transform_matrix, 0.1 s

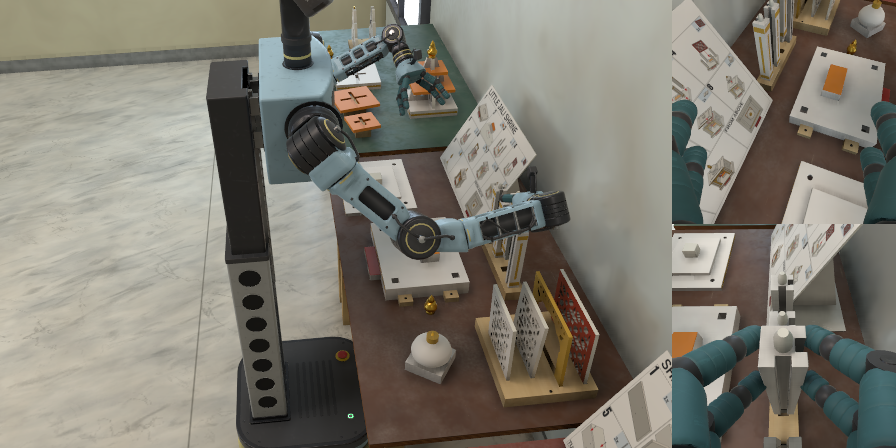R 567 -93 217, 0 84 -55, 100 0 0, 22, tips 19 -19 130, 19 19 130, -19 18 130, -19 -20 130. L 411 311 297, 28 -77 -57, -94 -34 0, 112, tips 19 66 131, 19 -66 131, -19 -66 131, -19 66 131. Base. Camera 24 -1365 1198, 6 79 -62, 99 -10 -3
right matrix: -0.002 1.000 0.003 0.567 0.547 -0.001 0.837 -0.093 0.837 0.003 -0.547 0.217; gripper: 0.022; thumb: 0.019 -0.019 0.130; index: 0.019 0.019 0.130; middle: -0.019 0.018 0.130; ring: -0.019 -0.020 0.130
left matrix: 0.195 -0.941 0.278 0.411 -0.541 -0.340 -0.770 0.311 0.818 0.000 -0.575 0.297; gripper: 0.112; thumb: 0.019 0.066 0.131; index: 0.019 -0.066 0.131; middle: -0.019 -0.066 0.131; ring: -0.019 0.066 0.131
base: 0.000 0.000 0.000

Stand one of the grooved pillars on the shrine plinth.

right matrix: 0.003 1.000 -0.002 0.566 0.542 0.000 0.841 -0.093 0.841 -0.003 -0.542 0.286; gripper: 0.007; thumb: 0.019 -0.002 0.123; index: 0.019 -0.009 0.117; middle: -0.019 -0.009 0.117; ring: -0.019 0.007 0.117
left matrix: 0.195 -0.940 0.278 0.411 -0.541 -0.340 -0.769 0.311 0.818 0.000 -0.575 0.297
base: 0.000 0.000 -0.001
